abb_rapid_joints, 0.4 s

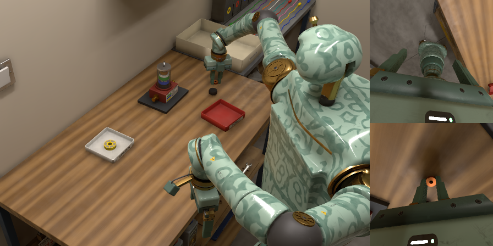R joints 61 106 -113 63 -59 56 9, 96 -761 13, 1 0 -100, -100 -4 -1, 21. L joints 123 30 -106 115 138 -94 108, 399 101 237, 0 0 -100, 0 -100 0, 110. Torso joints 334. Base. Camera 628 762 1118, -20 -74 -64, -97 22 4
T_ROB_R: MoveAbsJ [60.7,105.9,-112.5,63.0,-59.3,55.8,9.2], vmax, fine, tool0;
T_ROB_R: g_MoveTo 21.5;
T_ROB_L: MoveAbsJ [123.5,30.5,-106.3,115.5,138.1,-94.1,108.0], vmax, fine, tool0;
T_ROB_L: g_MoveTo 110.0;
Set_torso [333.9];
Set_base [0.0,0.0,0.0];

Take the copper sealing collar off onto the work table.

T_ROB_R: MoveAbsJ [61.3,105.0,-114.0,62.0,-58.0,55.3,8.5], vmax, fine, tool0;
T_ROB_R: g_MoveTo 12.4;
T_ROB_L: MoveAbsJ [123.5,30.3,-106.3,115.3,138.1,-94.2,108.1], vmax, fine, tool0;
